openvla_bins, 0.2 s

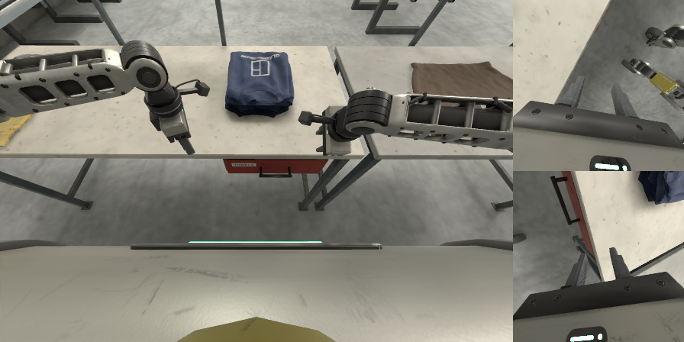R 188 -88 503, 0 6 100, 0 -100 6, 40. L -191 -81 478, 0 47 88, 35 83 -44, 50. Base. Head 0 62. Camera 1336, 0 -47 -88

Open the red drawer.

128 128 128 128 128 128 93 128 128 128 128 128 128 117 86 128 128 128 128
